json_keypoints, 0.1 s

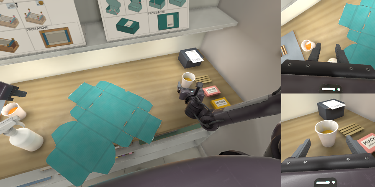R 516 -411 66, 84 -43 -34, -45 -89 0, 96. L 534 330 257, 49 0 -87, -46 -85 -26, 39. Base. Head -16 54. Camera 125 -20 653, 57 -16 -81, -28 -96 0
{"right": {"points": [415.2, -360.4, 107.8, 541.8, -359.6, 66.2, 489.4, -463.3, 66.7]}, "left": {"points": [474.8, 330.1, 361.3, 520.2, 305.2, 249.1, 547.6, 355.1, 264.6]}, "base": [0.0, 0.0, 0.000], "head": [-0.280, 0.939]}

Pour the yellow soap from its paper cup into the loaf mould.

{"right": {"points": [415.4, -360.3, 107.9, 542.0, -359.6, 66.4, 489.5, -463.2, 66.7]}, "left": {"points": [475.0, 330.4, 361.3, 520.4, 305.4, 249.1, 547.8, 355.3, 264.5]}, "base": [0.1, 0.2, 0.000]}
